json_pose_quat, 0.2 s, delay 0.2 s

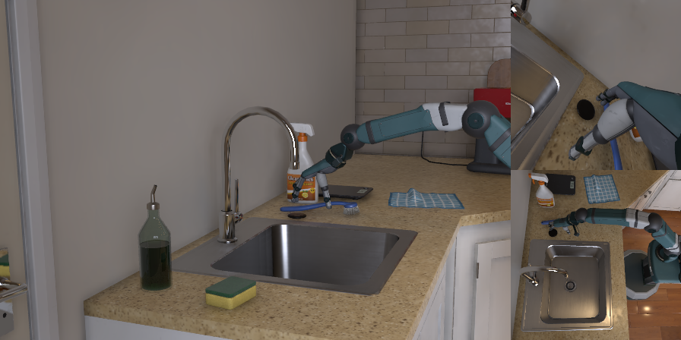R 776 -103 969, 6 -1 -100, 99 -16 6, 96, tips 19 -9 124, 21 107 124, 4 107 125. Camera 186 1733 1387, 38 -91 -16, -92 -39 -1
{"arm": {"position": [0.776, -0.103, 0.969], "rotation": [0.023, 0.761, 0.648, 0.018], "gripper": 0.096, "thumb": [0.019, -0.009, 0.124], "index": [0.021, 0.107, 0.124], "middle": [0.004, 0.107, 0.125]}}

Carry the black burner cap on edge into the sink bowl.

{"arm": {"position": [0.779, -0.104, 0.973], "rotation": [0.022, 0.761, 0.648, 0.018], "gripper": 0.081, "thumb": [0.015, -0.001, 0.124], "index": [0.021, 0.090, 0.125], "middle": [0.004, 0.095, 0.125]}}
